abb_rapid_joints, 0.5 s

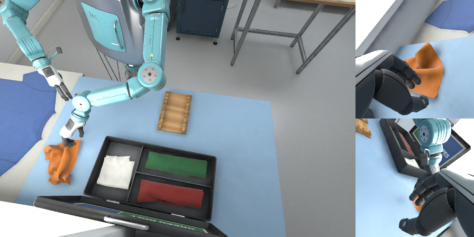R joints 60 38 -76 110 55 -43 10, 442 -21 978, 10 18 -98, 46 86 21, 39, tips 15 20 124, 21 74 126, 4 74 126. L joints 64 29 -84 82 29 -49 58, 582 117 901, 10 -2 -99, -97 24 -10, 27, tips 16 -27 124, 21 -68 125, 4 -70 125. Torso joints 391. Base. Camera 647 639 1683, -42 -19 -89, -47 88 3
T_ROB_R: MoveAbsJ [60.4,37.8,-76.5,109.7,55.4,-42.7,9.5], vmax, fine, tool0;
T_ROB_R: g_MoveTo 39.1;
T_ROB_R: Set_thumb [14.8,19.9,124.4];
T_ROB_R: Set_index [21.2,74.0,125.6];
T_ROB_R: Set_middle [3.9,74.1,125.5];
T_ROB_L: MoveAbsJ [64.2,29.3,-84.3,82.1,29.2,-48.8,57.5], vmax, fine, tool0;
T_ROB_L: g_MoveTo 26.6;
T_ROB_L: Set_thumb [15.5,-27.2,124.0];
T_ROB_L: Set_index [20.8,-67.7,125.0];
T_ROB_L: Set_middle [3.9,-70.0,125.2];
Set_torso [390.7];
Set_base [0.0,0.0,0.0];

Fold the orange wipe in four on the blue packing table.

T_ROB_R: g_MoveTo 39.3;
T_ROB_R: Set_thumb [14.9,19.7,124.4];
T_ROB_R: Set_index [21.1,73.6,125.6];
T_ROB_R: Set_middle [3.9,73.7,125.5];
T_ROB_L: MoveAbsJ [66.2,22.7,-86.8,67.4,42.5,-40.6,42.5], vmax, fine, tool0;
T_ROB_L: g_MoveTo 27.1;
T_ROB_L: Set_thumb [15.6,-25.3,123.7];
T_ROB_L: Set_index [20.9,-67.5,125.3];
T_ROB_L: Set_middle [4.2,-68.6,125.5];
Set_base [-0.1,0.3,0.0];
